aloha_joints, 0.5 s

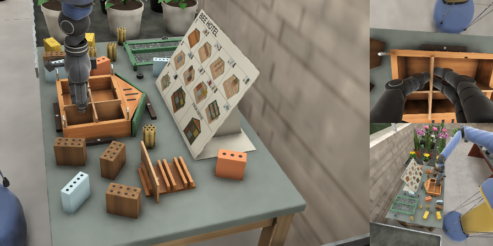R joints 88 71 -121 124 -59 -15 57, 496 -422 72, 0 8 -100, 17 98 8, 3, tips 0 -13 176, 15 12 178, -15 13 178. Torso joints 900. Base. Camera 281 -1409 754, 40 69 -60, 89 -45 7
[1.541, 1.246, -2.117, 2.160, -1.024, -0.269, 0.992, 0.02, 0.000, -0.013, 0.176, 0.015, 0.012, 0.178, -0.015, 0.013, 0.178, 0.900, 0.000, 0.000, 0.000]

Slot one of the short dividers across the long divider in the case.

[1.579, 1.278, -2.092, 2.178, -1.081, -0.236, 0.972, 0.13, 0.000, -0.022, 0.176, 0.015, 0.021, 0.178, -0.015, 0.021, 0.178, 0.900, 0.000, 0.000, 0.000]
